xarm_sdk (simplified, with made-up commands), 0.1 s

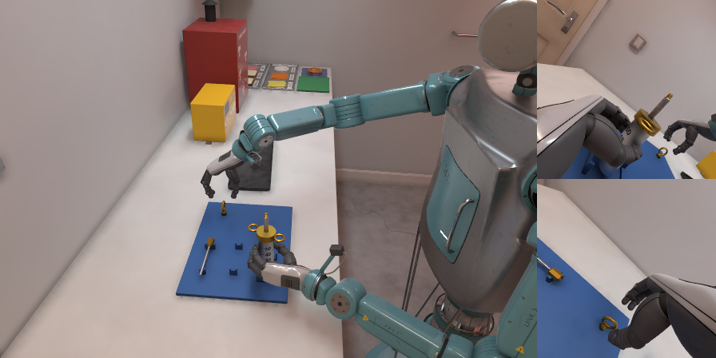R 674 -185 86, 1 0 -100, 100 -4 1, 48, tips 15 15 124, 21 78 126, 4 78 125. L 536 37 92, 37 -92 -12, -93 -38 0, 29, tips 15 -23 124, 21 -67 125, 5 -67 125. Base. Camera 501 717 728, 4 -84 -54, -100 -5 1
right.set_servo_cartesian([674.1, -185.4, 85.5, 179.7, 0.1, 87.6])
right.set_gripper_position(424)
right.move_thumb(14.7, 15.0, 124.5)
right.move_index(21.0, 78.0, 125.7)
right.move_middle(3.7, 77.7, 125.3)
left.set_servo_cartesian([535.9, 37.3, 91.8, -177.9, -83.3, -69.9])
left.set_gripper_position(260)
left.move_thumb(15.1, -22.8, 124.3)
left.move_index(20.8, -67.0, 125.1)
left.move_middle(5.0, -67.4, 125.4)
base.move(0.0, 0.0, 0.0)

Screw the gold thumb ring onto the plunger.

right.set_servo_cartesian([674.2, -184.4, 62.5, 180.2, 0.0, 88.2])
right.set_gripper_position(338)
right.move_thumb(14.7, 20.0, 124.5)
right.move_index(21.0, 72.0, 125.7)
right.move_middle(3.7, 72.7, 125.2)
left.set_servo_cartesian([536.0, 37.5, 89.0, -179.2, -83.1, -68.6])
left.set_gripper_position(129)
left.move_thumb(14.7, -44.9, 118.3)
left.move_index(19.7, -52.0, 120.1)
left.move_middle(5.1, -57.4, 121.5)
base.move(0.1, 0.0, 0.0)
